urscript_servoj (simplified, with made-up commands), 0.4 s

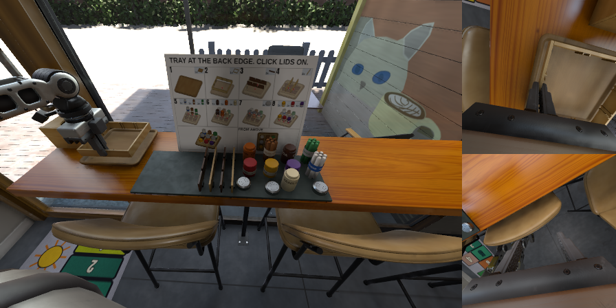R joints 128 70 -117 93 -77 98 20, 422 -416 184, 0 0 -100, 0 -100 0, 70. L joints 73 86 -75 89 89 -87 108, 377 525 53, 0 0 -100, 97 26 0, 4. Torso joints 479. Base. Head 17 43. Camera 119 24 408, 70 22 -68, 29 -96 0
right: servoj([2.2334, 1.2260, -2.0498, 1.6161, -1.3510, 1.7135, 0.3556])
right: rq_move(92)
left: servoj([1.2657, 1.5015, -1.3122, 1.5491, 1.5498, -1.5267, 1.8767])
left: rq_move(246)
set_torso([0.479])
set_base([0.000, 0.000, 0.0000])
set_head([0.2988, 0.7499])

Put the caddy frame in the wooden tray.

left: servoj([1.2353, 1.4961, -1.3285, 1.5489, 1.5468, -1.4800, 1.8736])
left: rq_move(255)
set_base([0.000, 0.000, 0.0002])
set_head([0.2963, 0.7498])
